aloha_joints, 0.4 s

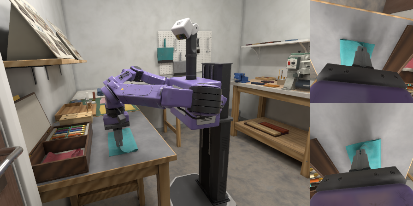R joints 114 7 74 78 -32 -100 6, 495 44 49, -1 1 -100, -100 -3 1, 3. L joints 119 56 69 104 -38 -110 -8, 493 257 49, -1 0 -100, 100 3 -1, 3. Torso joints 575. Base. Camera 487 905 376, -22 -94 -26, -97 24 -5
[2.077, 0.980, 1.205, 1.809, -0.663, -1.915, -0.141, 0.03, 1.991, 0.123, 1.300, 1.368, -0.565, -1.754, 0.098, 0.03, 0.575, 0.000, 0.000, 0.000]

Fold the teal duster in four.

[2.005, 0.947, 1.196, 1.756, -0.751, -1.831, -0.203, 0.29, 1.933, 0.099, 1.266, 1.310, -0.625, -1.709, 0.049, 0.24, 0.575, 0.000, 0.000, 0.000]
